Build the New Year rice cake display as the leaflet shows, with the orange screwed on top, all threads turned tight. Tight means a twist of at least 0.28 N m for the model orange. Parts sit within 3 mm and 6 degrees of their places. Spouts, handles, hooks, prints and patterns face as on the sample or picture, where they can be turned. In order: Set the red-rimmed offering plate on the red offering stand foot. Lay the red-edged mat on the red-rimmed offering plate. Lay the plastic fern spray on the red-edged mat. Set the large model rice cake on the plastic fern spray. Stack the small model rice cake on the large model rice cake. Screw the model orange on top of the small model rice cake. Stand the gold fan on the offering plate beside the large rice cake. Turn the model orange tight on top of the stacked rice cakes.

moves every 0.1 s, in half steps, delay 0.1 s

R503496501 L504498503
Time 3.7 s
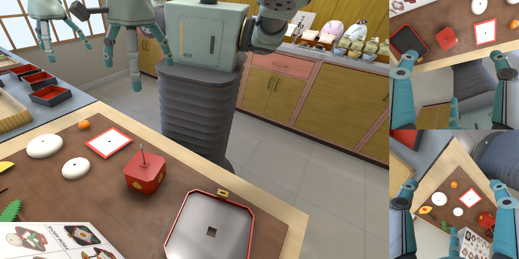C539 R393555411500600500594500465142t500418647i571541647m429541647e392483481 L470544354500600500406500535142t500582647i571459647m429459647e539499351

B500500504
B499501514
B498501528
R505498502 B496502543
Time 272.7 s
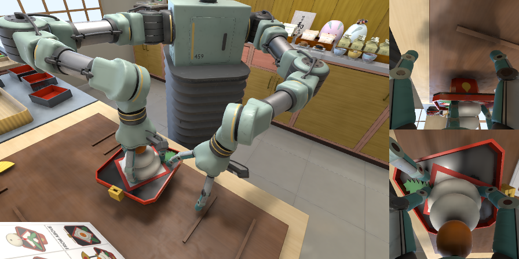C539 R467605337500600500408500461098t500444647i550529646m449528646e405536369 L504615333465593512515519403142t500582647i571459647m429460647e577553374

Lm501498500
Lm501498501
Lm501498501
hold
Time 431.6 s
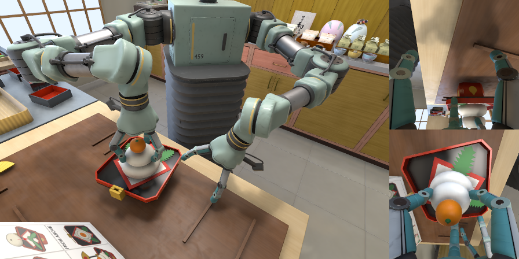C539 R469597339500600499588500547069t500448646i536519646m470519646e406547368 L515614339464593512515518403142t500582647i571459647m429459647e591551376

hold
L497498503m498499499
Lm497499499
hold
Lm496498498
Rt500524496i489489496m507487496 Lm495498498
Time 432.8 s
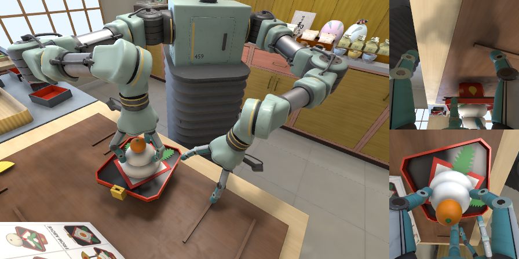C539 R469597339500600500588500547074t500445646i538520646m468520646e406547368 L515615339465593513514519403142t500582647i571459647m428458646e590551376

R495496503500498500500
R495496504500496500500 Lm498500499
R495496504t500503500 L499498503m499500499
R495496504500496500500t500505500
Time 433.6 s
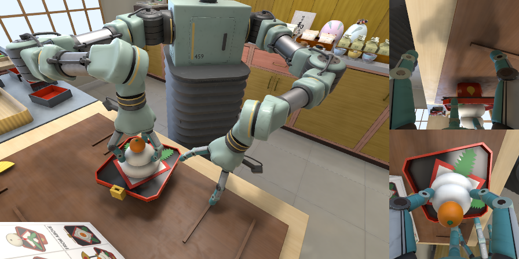C539 R468597340501600500587499550074t500449646i538520646m465521646e404547369 L514615337465593513514519403142t500582647i571459647m427458646e588551376

Rt500503500m504496499
hold
Rt500503500m504495499
Rm505495499
Ri500499500
Rt500503500m505494499
Rm505494498 L502498499
R502498504t500504500m506494498
Rm506494498
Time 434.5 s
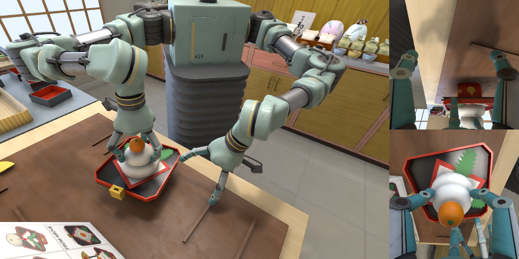C539 R468597339501600500587499550073t500450646i539520646m466521646e404547369 L514615337465593513514519403142t500582647i571459647m429459647e588551376

Rm506494498
hold
Rt500505499i499499500m506493498
hold
Rt500510499i489496499m510492498 L497496503
R497496503t500519497i477490494m520487493 L492496506
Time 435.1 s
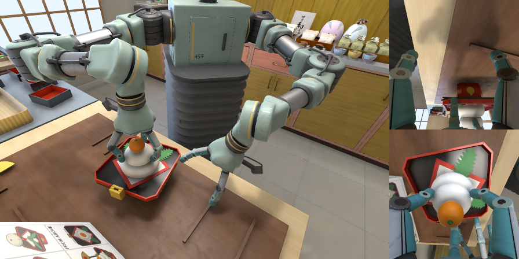C539 R468597339500600500587500550072t500450646i539520646m466521646e404547369 L514615337465593513514519403142t500582647i571459647m429459647e588551376

R495496503t500528494i468484488m530482487 L488496508
Rm530481487
Rt500526494
Rm530480487
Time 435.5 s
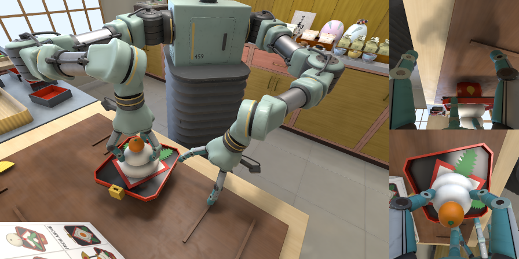C539 R467597340501600500586499550069t500453646i536520646m467521646e404547369 L513614337465593513514519403142t500582647i571459647m430460647e587551375

L499498503m499499499
hold
Lm498499499
Lm498499499
hold
Lm498498499
Lm497498499
R502500504500504500500
R502502504500510500500 L500498504
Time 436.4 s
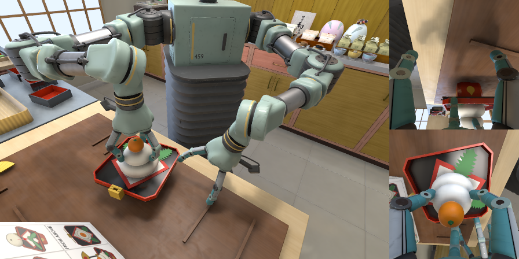C539 R467597340500600500586499550069t500452646i536519646m467521646e404547370 L512615337465593513514519403142t500582647i571459647m430459647e587551375

R501504502500520500500 L498496505
R503506501500528500500 L495498504
R503506501500534500500m527478487 L495498504
R501506502500538500500 L494498505
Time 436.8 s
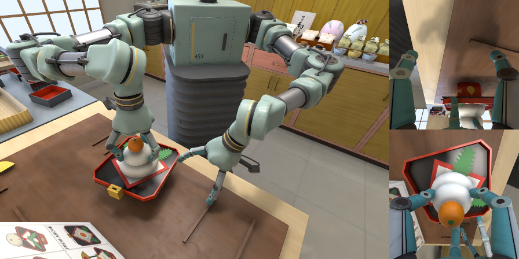C539 R467597339500600500591500542069t500452646i539517646m470523646e404547370 L512614337465593513515519403142t500582647i571459647m430461647e587551375

R502506504500538500500i465489488m523477488 Lm496496498
R501506502500538500500i463491488m520476488 L494498507m496494497
R503506501499536498500 L493498508m495493497
R503506501499532498500i461493488m517474489 Lm494491496
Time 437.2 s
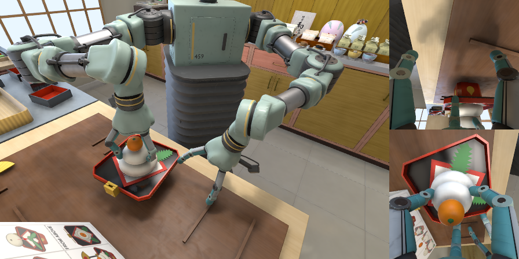C539 R467597339500600500597500525070t500451646i542515646m474523645e404548369 L512614337464593512515519403142t500582647i571459647m432464648e587551375

R503506501499524498500 Lm492489495
Ri460494488m516474489 Lm491488495
Lm490486494
Rm516473489 Lm490485493
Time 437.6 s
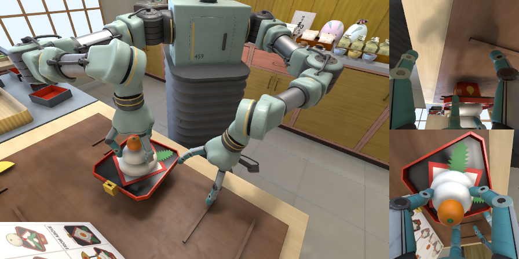C539 R466597339500600500599500515069t500450646i540516646m473522645e404549369 L512614337464593512515519403142t500582647i571459647m433465649e587551375

Lm489485493
Lm488485492
hold
Lm488486491
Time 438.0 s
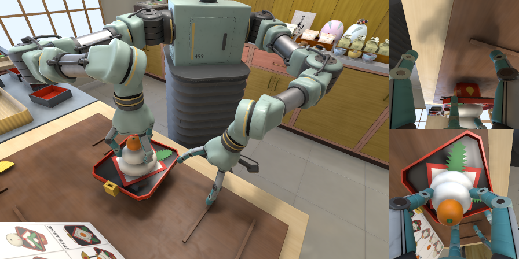C539 R466597340500600500599500515069t500449646i538518646m472520645e404549369 L512615337465593512515519403142t500582647i571459647m432461648e586551375

Ri466491488m517474489 Lm487486491
Lm487487491
Lm486488491
Ri468490489 Lm486489491
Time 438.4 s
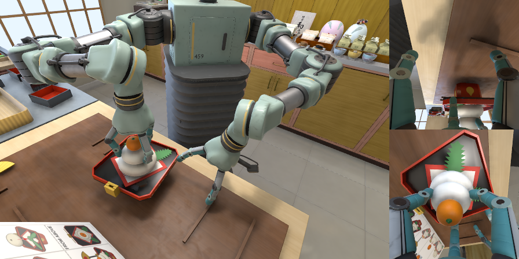C539 R466597340500600500599500514069t500449646i536518645m470519645e404549369 L512615338465593512515519403142t500582647i571459647m431457647e586551375

L494496507m486490491
Lm486491491
Ri470489490
Rt500534493i467487488m522474487 L496496506m486493492
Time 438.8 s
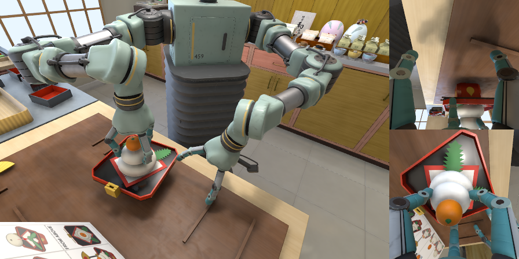C539 R466597340500600500599500514068t500448646i535518645m470518645e404549369 L512615338465593512515518403142t500582647i571459647m430456646e586551375

R505502502501498497500t500537491i464484484m526472483 L505496502
R505500506501492497500i463484483m527472482 L514496498499498503500m486494492
R506498508501488497500t500538491i464483484 L521496488499494503500m486494493
R506496508499488498500i466482484m529473482 L524494480501490502500m489496494
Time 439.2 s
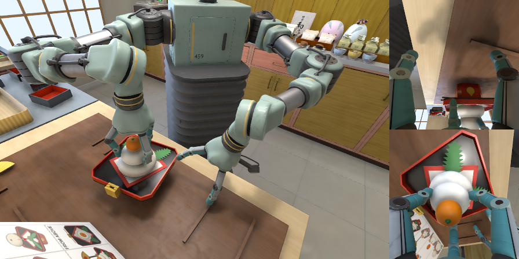C539 R466597340500600500599500517068t500448646i533519645m468516645e404549369 L513615337465593512515518403142t500582647i571459647m425454643e587551375

R507496506499490498500 L515494466500486500500m494499497
R506496504i471479485m533475481 L508494455500482500500m507506505
R510496502502496499500 L494494443500480500500m511507507
R512496503i473477485m535477481 L484496437500478500500m511506506
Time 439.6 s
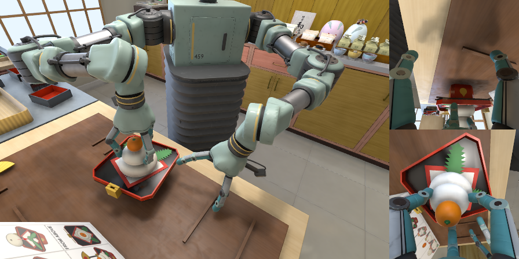C539 R467597340500600499598500522068t500448646i530520645m465515646e404549370 L515614331463593510522519404142t500582647i571459647m420454642e587551375

R517496503502498499500 L479498435500478500500m507504503
R518496505 L473500437498480501500
R518496505t500538490i473477485m534477481 L473500446498484501500
R518496505 L474502457497488499500
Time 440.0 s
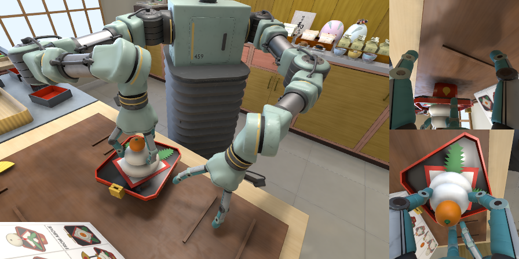C539 R469597340500600500597500522068t500448646i531519646m465515646e405549368 L511614320462592506533519408142t500582647i571459647m429459646e577551374

R515496504i474476484m534478481 L480502472
R512496503 L484502485
R508498503i474475485m534478482
L495498503
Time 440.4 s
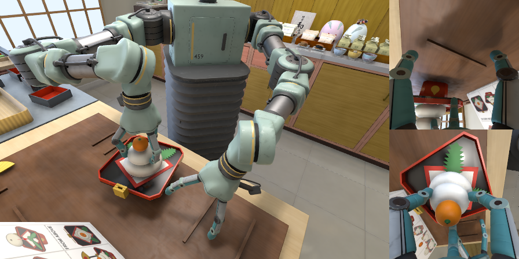C539 R471597340500600500597500522068t500448646i532518646m466515646e407549367 L507615315463593504537519409142t500582647i571459647m429459646e567551373

R503500503 L498496505
hold
Ri473474484m532478482
hold
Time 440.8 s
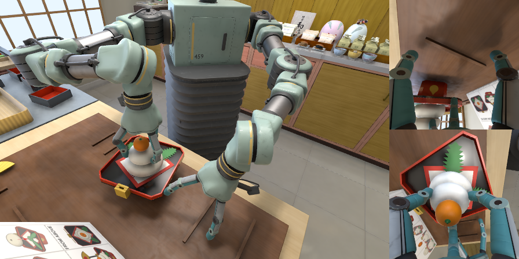C539 R471597340500600500597500522068t500448646i533518646m467516646e407549367 L507615315463593503537518409142t500582647i571459647m430459646e565551373

hold
Ri474474484m532479482 Lm499499500
hold
L501498506m498499500
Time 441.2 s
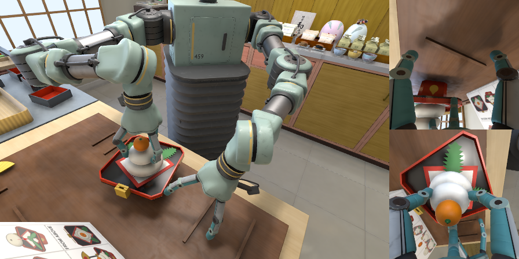C539 R471597340500600500597500522068t500448646i533518646m468516645e407549367 L507615315463593503537518409142t500582647i571459647m430459647e565551373

Ri474473484m531479483
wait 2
R502498504t500522497i484485493m518487493 L503498505
Rt500502500i498498500m502499500 L505498506m497498498
Rt500499500i501501500m499501500 L509498509
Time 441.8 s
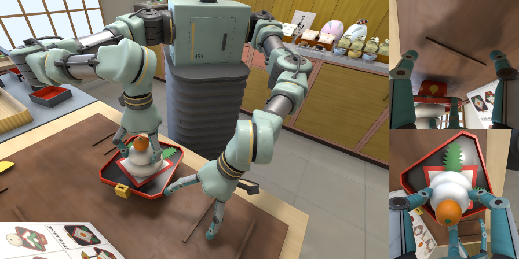C539 R471597340500600500598500522069t500448646i534518646m468517645e407549367 L507615315462593503537518409142t500582647i571459647m430460648e566551373

Rt500498500i502501500m498501500 L510498511
Rt500497500i503501500m497501500 L509496514
Rt500494500i508505500m491505500 L504496514m500499500
Ri510507500m488508500 L503496512m501500500
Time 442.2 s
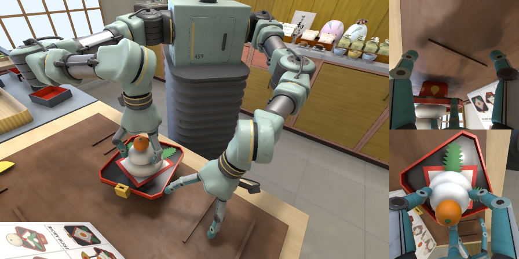C539 R471597340500600500597500522075t500444646i536519646m466518646e407549367 L507615316463593503537518409142t500582647i571459647m428458646e568551373

R501496502t500499500
Rt500504500i504504500m495505500 Lm501500500
Rt500506501m498502501
Rt500506501
